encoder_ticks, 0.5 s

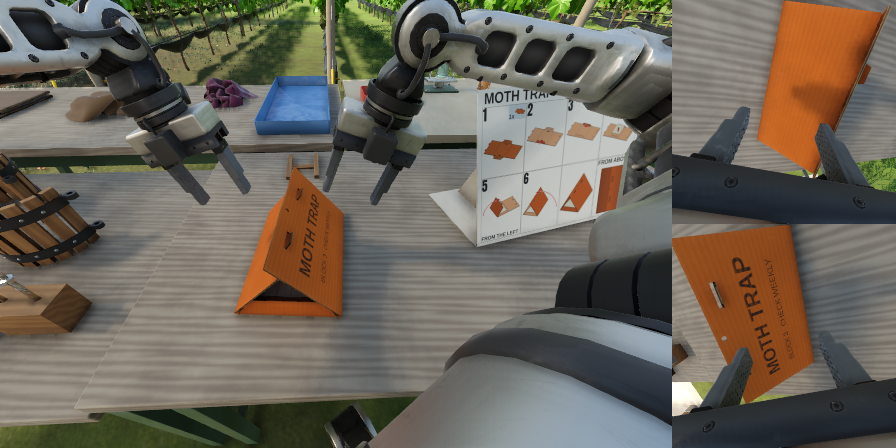R joints 119 75 -102 126 -74 80 86, 366 -243 167, 18 25 -95, -54 -78 -31, 70. L joints 112 -1 -114 56 -41 79 14, 486 -69 160, -17 -25 -95, -54 -78 30, 70. Torso joints 302. Base. Head -33 44. Camera 109 -45 399, 61 -39 -69, -54 -84 0
3403,2901,882,3482,1209,2963,3029,70,3322,2032,755,2688,1582,2948,2208,70,302,0,0,2048,1672,2545

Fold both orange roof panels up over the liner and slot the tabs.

3426,2907,900,3469,1239,3032,3021,70,3346,2023,756,2658,1576,2989,2203,70,302,0,0,2048,1673,2545
